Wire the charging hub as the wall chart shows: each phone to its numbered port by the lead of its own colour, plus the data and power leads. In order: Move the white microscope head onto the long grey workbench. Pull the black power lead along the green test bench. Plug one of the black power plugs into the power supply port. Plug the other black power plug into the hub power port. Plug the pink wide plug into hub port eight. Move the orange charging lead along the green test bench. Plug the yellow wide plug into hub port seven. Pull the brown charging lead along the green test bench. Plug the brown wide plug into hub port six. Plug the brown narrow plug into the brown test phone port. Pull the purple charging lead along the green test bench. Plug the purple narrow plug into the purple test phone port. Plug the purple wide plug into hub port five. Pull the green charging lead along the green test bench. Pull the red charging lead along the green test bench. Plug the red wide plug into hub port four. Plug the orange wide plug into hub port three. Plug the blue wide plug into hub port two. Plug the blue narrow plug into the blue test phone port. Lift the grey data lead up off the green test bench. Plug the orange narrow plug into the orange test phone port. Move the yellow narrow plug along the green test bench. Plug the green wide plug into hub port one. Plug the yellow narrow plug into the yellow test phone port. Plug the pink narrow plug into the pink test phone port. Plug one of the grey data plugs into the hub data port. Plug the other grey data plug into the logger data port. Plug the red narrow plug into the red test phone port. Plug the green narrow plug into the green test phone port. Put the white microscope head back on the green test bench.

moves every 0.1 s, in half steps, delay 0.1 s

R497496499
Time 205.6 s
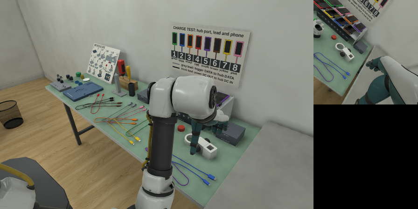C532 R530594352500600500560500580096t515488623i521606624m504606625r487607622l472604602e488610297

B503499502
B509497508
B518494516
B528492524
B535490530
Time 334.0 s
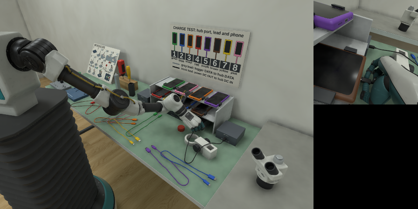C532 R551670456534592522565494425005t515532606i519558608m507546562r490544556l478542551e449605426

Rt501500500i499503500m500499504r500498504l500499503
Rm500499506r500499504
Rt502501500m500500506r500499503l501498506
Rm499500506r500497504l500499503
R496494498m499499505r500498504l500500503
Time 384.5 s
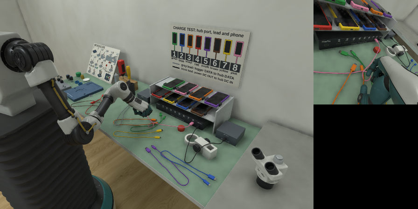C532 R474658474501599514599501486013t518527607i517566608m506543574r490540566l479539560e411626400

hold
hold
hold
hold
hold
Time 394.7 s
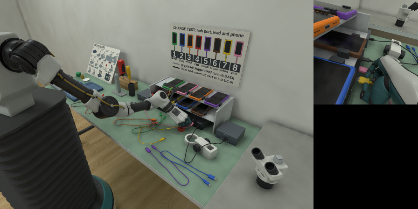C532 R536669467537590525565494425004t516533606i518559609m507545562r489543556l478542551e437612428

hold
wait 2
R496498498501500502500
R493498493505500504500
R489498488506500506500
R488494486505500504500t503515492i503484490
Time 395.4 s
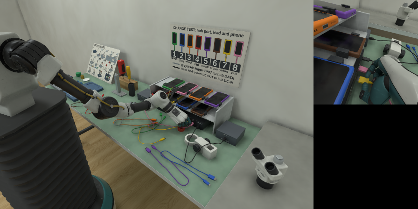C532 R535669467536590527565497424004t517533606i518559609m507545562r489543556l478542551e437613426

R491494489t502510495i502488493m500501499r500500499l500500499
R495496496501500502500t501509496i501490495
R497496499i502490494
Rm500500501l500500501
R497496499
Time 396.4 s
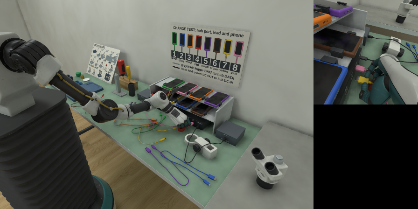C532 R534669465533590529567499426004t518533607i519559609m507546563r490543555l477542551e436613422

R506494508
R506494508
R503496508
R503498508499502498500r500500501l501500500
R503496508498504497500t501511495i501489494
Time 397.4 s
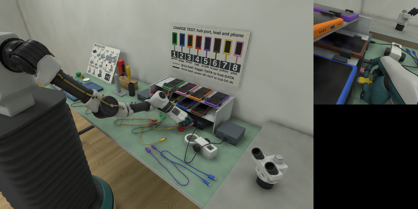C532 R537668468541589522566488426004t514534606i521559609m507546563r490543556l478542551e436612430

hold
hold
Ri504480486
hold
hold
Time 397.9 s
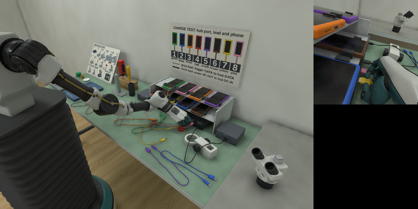C532 R537668468543588519563485424004t514534606i518559610m507546563r490543556l478542551e436612433

hold
R499496503t504512494i502487492
R498496501500500500500t500502499i500497499
Rt500498500i500502500
Rt500496500i500504500
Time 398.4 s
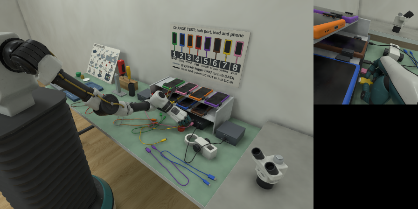C532 R537668468543588519564485424004t514533606i518560610m507546563r490543556l478542551e436612433

Rt501494502i500507500m500499502r500499501l500499501
Rt502496500i500505498m500498506r500500503l500500503
Rt503500499i500502498m500498507r500498506l500499504
Rm500499507r500499503l501497504
Rt501501500i499499500m500500505r500497504l501498504
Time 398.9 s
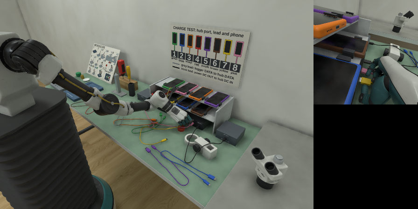C532 R537668468543588518563485424012t516528607i518566608m507544568r490542559l478541554e436612433

Rm500500504r500498504l501499504
R496494498i500499500
R495494496r500500502
Rr500501501
Rr500501501
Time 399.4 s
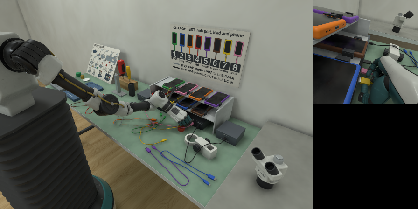C532 R537668468543588519563485424010t517529607i518565608m507543574r490539565l479539559e436612432

hold
hold
R493496493500496500500t500501500i500499500
R487498487498492501500
R483500482498490501500
R486498483498492501500
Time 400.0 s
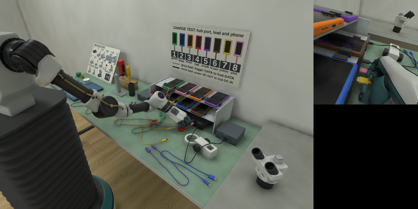C532 R536668467542589519566485426009t517530607i518564608m507543574r490540566l479539559e435613429

R491496489
R496496498500498500500
hold
R497496499t500504500i500495500
hold
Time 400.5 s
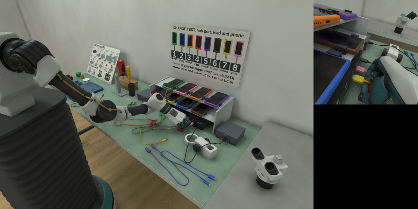C532 R534669465541589520569484429009t517530607i518564608m507543574r490540566l479539559e434615424

Ri501495500
Rt501502500i501495500
Rt500502500i500495500
Rt500502500i500495500
Rt500503500i501495500
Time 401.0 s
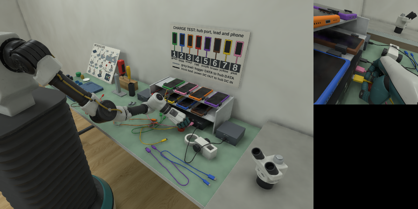C532 R534669465541589520569484429000t518535607i519556608m507543574r490540566l479539559e434615423

Rt501502498i501496498
Rt501509494i502491493m500500497r500500497l500501498
Rt501510493i502490492l501500497
Rt500508495i501493495m500500497r500500497l501501497
R501496502t501510494i502491494m500500497r500500497l501501498
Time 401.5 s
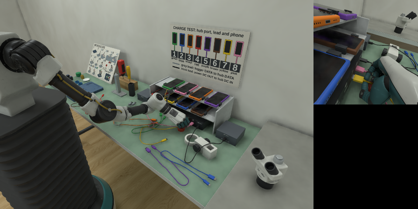C532 R534669465541589520569484429000t518534607i519554608m507543572r490540564l479540557e434615423

R503494505t501512493i502490493m500500497l501500498
R506494508t502514492i503488491m500500497r500500497l500500498
R505494511t501515491i502486490m500500497l500500498
R507494514t502517490i502484488m500500497r500501497l500500498
R509494513m500500497l500501498
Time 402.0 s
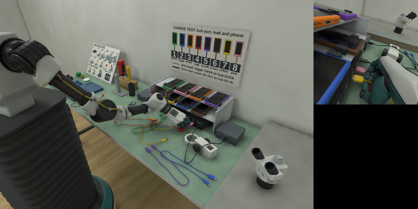C532 R534669465541589520569484429000t517535606i519555608m507543567r490540560l479540554e434615425

R510492515r500501498l500501498
R509494513m500501498r500501498
hold
hold
Rm500501499r499502499l500501500
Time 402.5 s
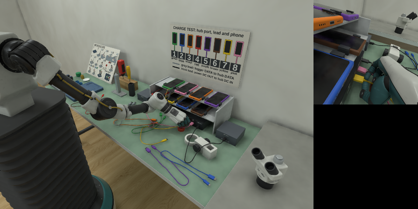C532 R535669466541589520568484429000t517535606i519555608m507544563r490542556l478541551e435614427

hold
hold
R502494506t502513493i503487492
R496494501500500500500t501505498i501495498
R496496498498500501500t500499500i500501500r500499500
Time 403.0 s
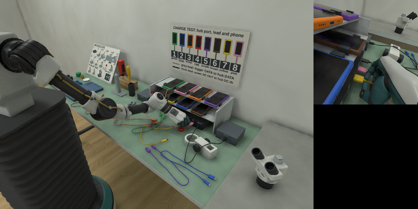C532 R535668466541589520569484429000t518535606i519555608m507545562r490543556l478542551e435614426

R497496499t500496501i500503500
R497490499t499494501i499506500
R493484500t499499500i499505500m500499503r500499502l500499501
R482468505t500500499i499505500
R465454516498498504500t501502499i500502500m500499506r500499504l501498504
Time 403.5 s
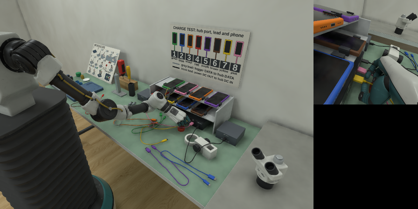C532 R534667466541589520569484429007t517530607i518560608m507545563r490542556l478542551e435615425

R442452536497498507500m500500506l500499503
R425458557497496509500t500501500m500500506r500499506l500500503
R419470566496496512500m499500505l500500503
R418480569498496511500r500500504l501500502
R428492558499494510500m500500502r500500502l501500502
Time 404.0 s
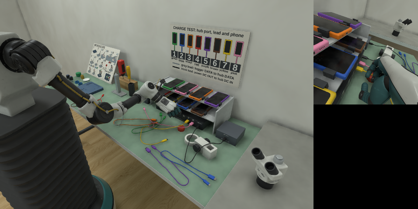C532 R519657477534592519571487431005t518532606i518562608m506544572r490540563l478540556e429618425

R441498542503494508500r500500502
R467498519l500500501
Rl500499501
hold
hold
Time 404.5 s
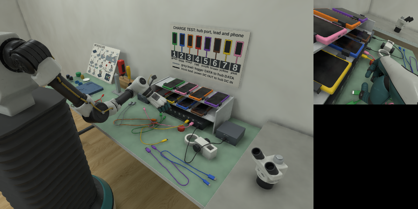C532 R506657486529594520574492433005t517533606i518562608m506544574r490540566l478540558e423621430

Rl501500501
hold
R498496501
hold
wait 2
B498502503
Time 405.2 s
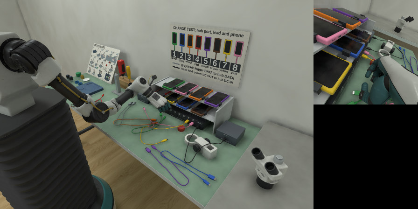C532 R507657486529594521574492433005t517533606i518562608m506544574r490540566l479539560e423621431

B494506510
B487512520
R493494497500500500500 B479519531
B472525541
R493492497 B467530550
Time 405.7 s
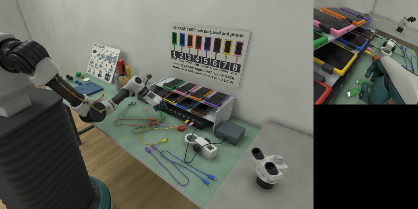C532 R497658493527594522578492438005t517533606i518562608m506544574r490540566l479539560e416621432

B463534557
B459537562
B456538566
B455538566
B455539567
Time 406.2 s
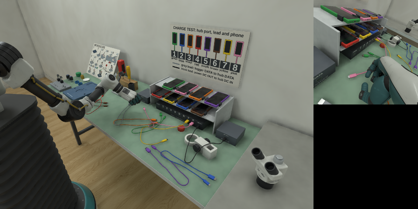C532 R454657512522594527590492456005t517533606i518562608m506544574r490540566l479539560e389621435

B456538565
B460536560
B464532554
B469528547
B475523538
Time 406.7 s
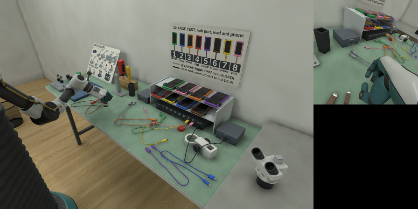C532 R406657520515594532597492478005t517533606i518562608m506544574r490540566l479539560e360621431

B482517528
B489510517
hold
hold
hold
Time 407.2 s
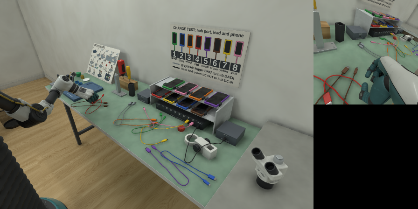C532 R387657520512594533599492487005t517533606i518562608m506544574r490540566l479539560e349621428

hold
hold
hold
hold
hold
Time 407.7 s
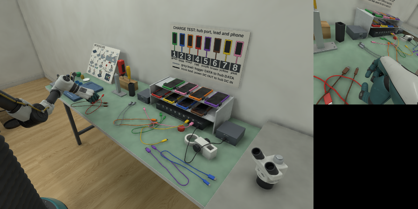C532 R387657521512594533599492487005t517533606i518562608m506544574r490540566l479539560e349621428

hold
hold
R472494504497496502500
R442492510493492504500
R413494514492490506500
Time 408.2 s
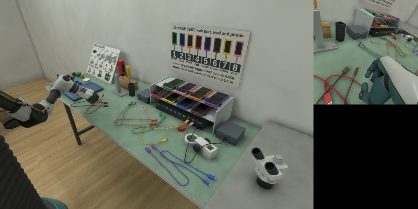C532 R385657521511594532599493488005t517533606i518562608m506544574r490540566l479539560e348621428

R400496516492488506500
R396498517492490506500
R395500515492490506500
R396504514493490504500
R400510512493492504500
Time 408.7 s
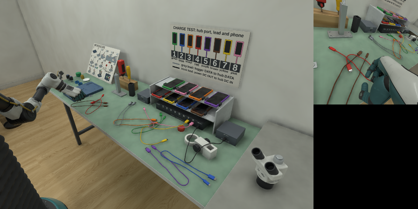C532 R359657526503597525600497498005t517533606i518562608m506544574r490540566l479539560e330621434

R417518509495494503500
R441520506497496502500
R469514501
hold
hold
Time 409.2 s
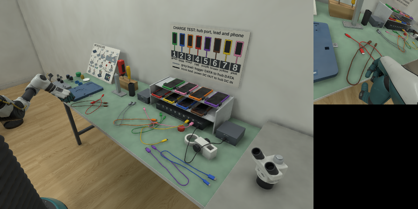C532 R340662528500598521600500503005t517533606i518562608m506544574r490540566l479539560e318619436

R499496498
R498500501
R494518516500506500500
R491536530500510500500
R492544532500510500500
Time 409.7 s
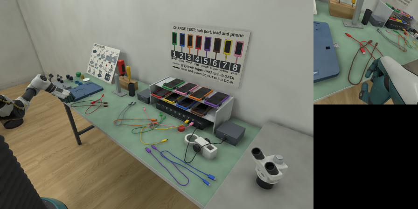C532 R340664530500598521600500501005t517533606i518562608m506544574r490540566l479539560e317618438

R494546521500506500500
R498534508
R499520498
R499506498
R498500497
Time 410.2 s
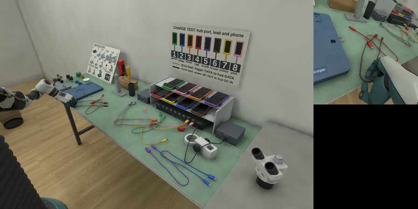C532 R339675535501598521600500497005t517533606i518562608m506544574r490540566l479539560e316611446

hold
Rt500504500i500495500
hold
Rt500504500
Ri500496500
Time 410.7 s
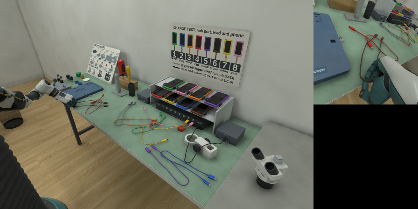C532 R339675535501598521600500497000t517536606i518557607m506544574r490540566l479539560e316611447

Ri500496500
Rt500501500i500496500
Rt500502500i500496500
Rt500503501
Rt500503501i500496500
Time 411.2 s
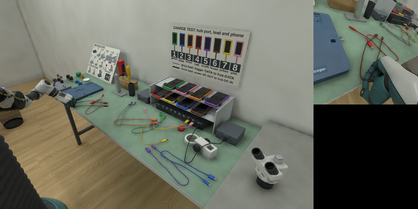C532 R339675535501598521600500497000t517538606i519552607m507544574r490540566l479539560e315611447

Rt500504500
Rt500504500i501495499
R501502497t501502498i501497498r500500499
Rt501507496i501493495m500500498r500500497l500500498
Rt501511494i502490493m500500497
R499500498t502512494i503489493m500500497r500500497l501500497
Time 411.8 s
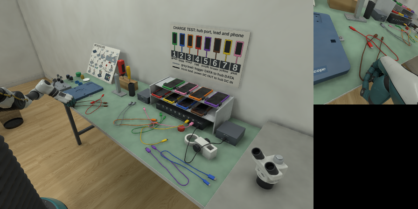C532 R339675535501598521600500497000t517538606i519551608m507544573r490540565l479540558e315611447

R498492497m500500497r500500497
R493484497m500500497r500500497l501500498
R478476496m500500497r500500497l500500498
R460472493t502512493m500500497r500500497l500500498
R448474491499500503500m500500497l500500498
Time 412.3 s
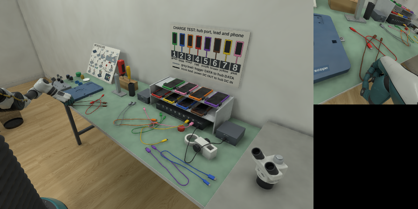C532 R336672534501598521600500497000t517539607i519551608m507544568r490540560l479540555e314612446

R445478489497502507500m500500497r500501497l500501498
R446482488497506509500m500500497l500501498
R447484489497508509500l500501498
R447486489497508509500m500501498r500501499
R446486488497506509500l500501499
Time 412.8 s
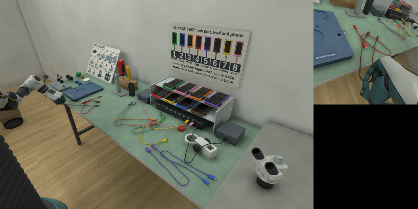C532 R321667532495598519599507492000t517539607i519551608m507544564r490541557l478541552e307611445

R446486488497506509500r500502499
R446486488498508511500
R447486489498508511500
R453488491497506509500
R471492493499504506500
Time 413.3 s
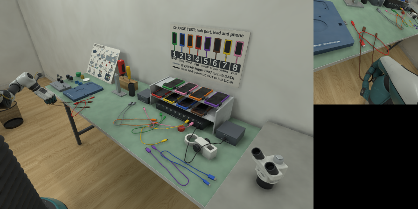C532 R307664529487598517598516486000t517539607i519551608m507545563r490543556l478542551e301608445

R489494495499502503500
R501496497
hold
hold
hold
R509480499500498500500
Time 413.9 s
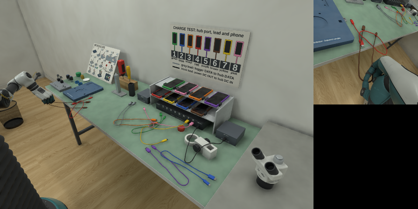C532 R305664529485598516597518484000t517539607i519551608m507545563r490543556l478542551e299607445

R521464498499494498500
R528456498499492498500
R529454497499492498500
R531450499500492500500
R531450499500492500500
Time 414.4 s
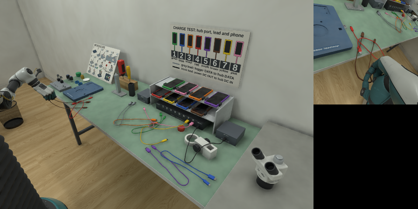C532 R310656529485598515598517489000t517539607i519551608m507545563r490543556l478542551e302609444

R531450499499492498500
R529450500499492498500
R532450501501492497500
R533450499501492497500
R533452499501492497500
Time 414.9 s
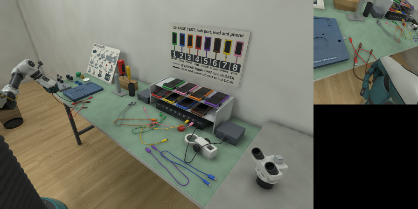C532 R319643529484598514599516497000t517539607i519551608m507545563r490543556l478542551e306610445

R534454501502492496500
R537458502502494496500
R539458501503496493500
R542460501504496492500
R543464500506496494500
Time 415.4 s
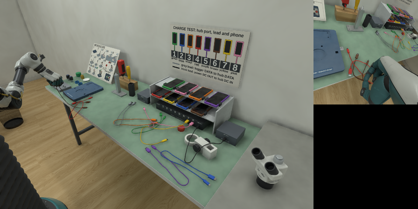C532 R329632530487598514599513503000t517539607i519551608m507545563r490543556l478542551e312610447

R544464502506496494500
R543464503506496491500
R543464503507496493500
R544464502507494493500
R544466502506494494500
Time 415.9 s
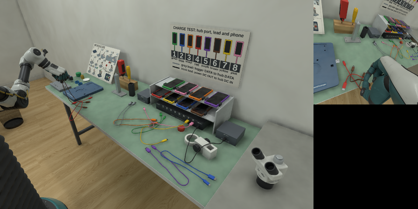C532 R342623531493598519600506507000t517539607i519551608m507545563r490543556l478542551e319610448

R544466502506496494500
R544464502506496494500
R543464503504494495500
R544464504503492498500
R545464506502492499500
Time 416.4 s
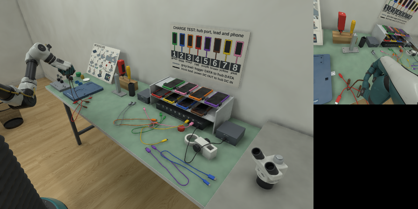C532 R354615533497597523599501513000t517539607i519551608m507545563r490543556l478542551e329610449

R545464506502494499500
R542462506503494501500
R537456504504492499500
R533452502507492500500
R524448501510494501500
